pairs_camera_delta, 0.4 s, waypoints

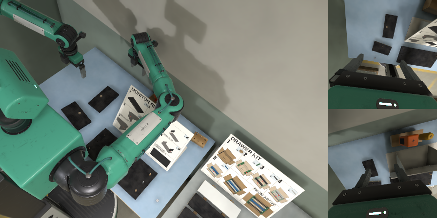R -134 -210 1328, -14 48 86, 73 64 -24, 70. L -422 -193 1197, -13 49 86, 77 60 -22, 110. Base. Camera 1378, 14 -48 -86

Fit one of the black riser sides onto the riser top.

R: position x=-11 y=+131 z=-74 rotation rx=+2.5 ry=-8.6 rz=-15.5 grip=+40 | L: position x=+1 y=+1 z=-1 rotation rx=+0.0 ry=+0.0 rz=+0.1 | base forward=+0 left=+0 turn_left=+0.0
